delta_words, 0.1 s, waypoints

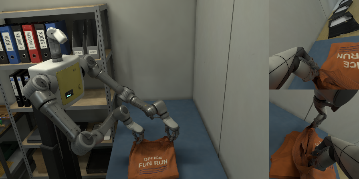R -38 896 1218, -5 100 2, 93 6 -36, 0, tips 17 41 134, 27 55 136, 5 52 136, -11 52 132. L 182 896 1212, 1 100 -1, -72 1 69, 0, tips 17 -39 134, 26 -52 135, 8 -53 136, -11 -51 131. Base. Camera 1077, -3 40 92, 100 7 0

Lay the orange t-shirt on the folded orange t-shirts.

R down 20 away 20 tipaway 0t505537480i492476488m501487492r500500500 L down 20 away 20 tipaway 2 tipleft 2t506460479i492522489m498512492r500500500 B500500500
